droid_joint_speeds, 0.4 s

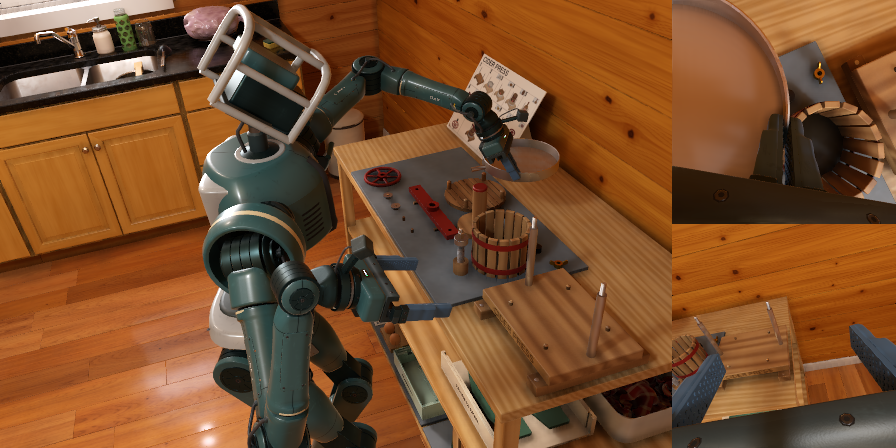R joints 14 44 50 142 -93 95 7, 354 -332 438, 87 39 -31, 41 -91 0, 110. L joints 113 61 -122 91 -86 50 14, 583 356 235, 48 -12 -87, -26 -97 -1, 5. Torso joints 419. Base. Camera 364 -1056 1047, -15 82 -55, 99 12 -10

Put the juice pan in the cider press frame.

[0.00, 0.00, 0.00, 0.00, 0.00, 0.00, 0.00, 0.00, 0.00, -0.01, 0.00, -0.01, 0.01, 0.02, -0.01, 1.00, 0.000, 0.014, -0.058, -0.140]
